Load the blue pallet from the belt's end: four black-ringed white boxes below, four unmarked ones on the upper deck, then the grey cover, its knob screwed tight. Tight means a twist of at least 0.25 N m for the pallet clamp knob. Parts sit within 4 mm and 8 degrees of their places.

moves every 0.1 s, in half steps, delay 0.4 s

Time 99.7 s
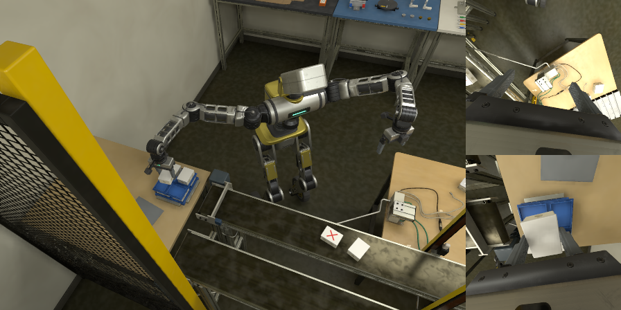C553 R387827472500600500406500534059e425784532 L651801475500600500594500534110e668764542

hold
R501500498
hold
hold
R501500498
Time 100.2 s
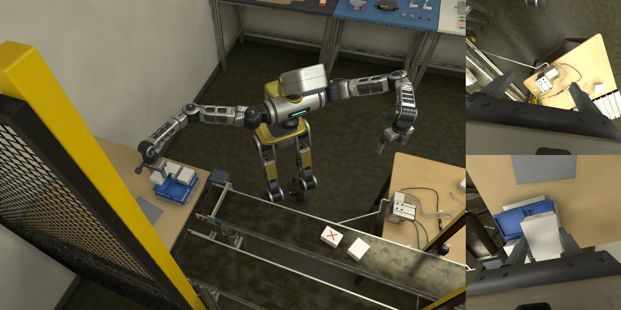C553 R379835476500600500409500541059e425785531 L651801475500600500594500534110e668764542

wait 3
R498520499
R498540496
R499550497
R500548500
R499538502
R500528500
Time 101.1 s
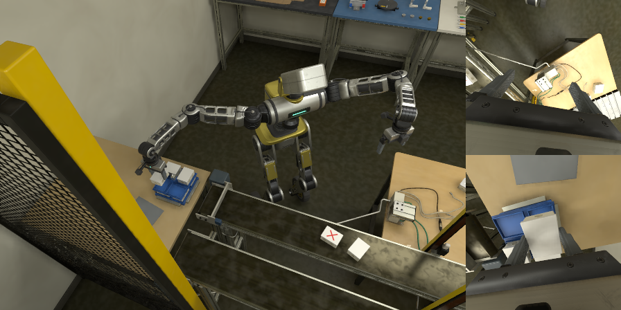C553 R379839475500600500409500541059e425786531 L651801475500600500594500534110e668764542

R500520500e498512499
R500514500
R500508500
hold
hold
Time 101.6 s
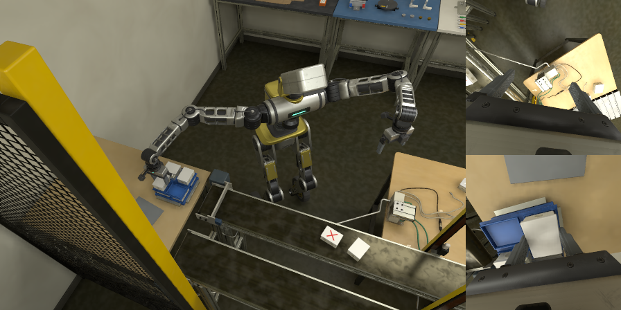C553 R379849475500600500409500541059e425789531 L651801475500600500594500534110e668764542

R500502500500500500510
R500502500500500500508
hold
hold
hold
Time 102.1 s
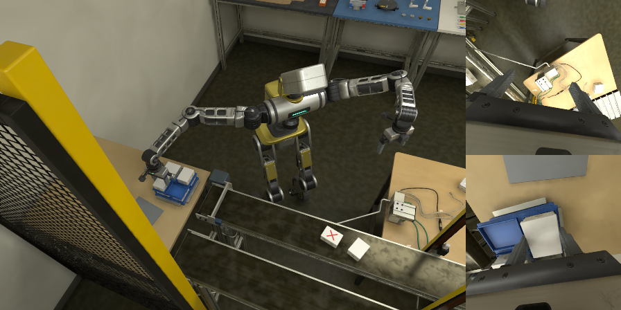C553 R379850475500600500409500541064e425789531 L651801475500600500594500534110e668764542

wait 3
R499498502
hold
R499500502
hold
hold
R501474498
R507448490
